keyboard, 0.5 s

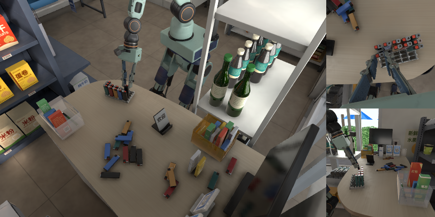R -178 765 792, -15 91 -38, -92 1 39, 22. Base. Camera 866, 0 77 63, 100 0 0

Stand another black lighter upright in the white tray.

> a1 f9 s3 i4 l1 x9
